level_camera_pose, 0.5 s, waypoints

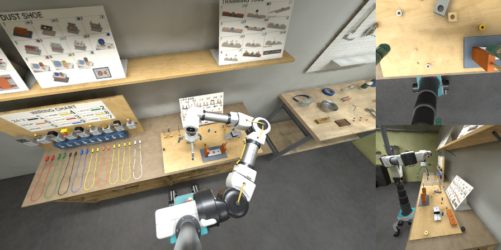R 17 837 355, 0 100 -1, 93 0 -37, 174, tips 0 -94 200, 81 47 200, -81 47 200. Base. Camera 1085, 0 84 54, 100 0 0
R504709339500600499593500463174t500500500i500500500m500500500 B500500500

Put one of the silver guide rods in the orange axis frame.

R476715361500600499595500469130t500523500i479488500m520489500
